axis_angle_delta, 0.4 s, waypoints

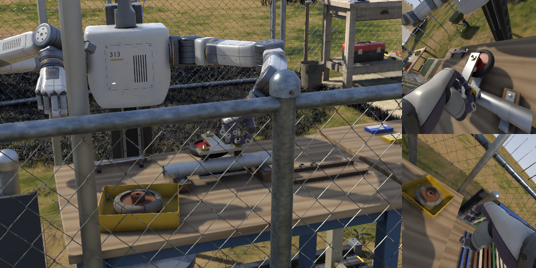R 609 -205 223, 0 0 -100, 100 0 0, 45, tips 15 17 124, 24 76 126, 6 77 125, -10 40 66, -21 39 59. L 578 272 102, 1 -1 -100, 55 84 0, 4, tips 18 -33 106, 18 -59 107, 6 -45 62, -11 -43 56, -22 -42 51. Base. Camera 2090 -86 651, -94 16 -31, 17 98 -2

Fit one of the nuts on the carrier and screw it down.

right position: 0.0 0.0 -0.1; rotation: -0.14 0.29 0.95 0.8; gripper: 4.5; thumb: 0.0 0.0 0.0; index: 0.0 0.0 0.0; middle: 0.0 0.0 0.0; ring: 0.0 0.0 -0.1; little: 0.0 0.0 -0.1
left position: -0.3 0.0 -0.1; rotation: 0.01 0.00 -1.00 54.5; gripper: 0.0; thumb: 0.0 -0.9 -0.5; index: 0.2 0.9 -0.5; middle: 0.0 0.1 0.1; ring: 0.0 0.0 0.0; little: 0.1 0.1 0.1
base: 0.0 0.0 0.0
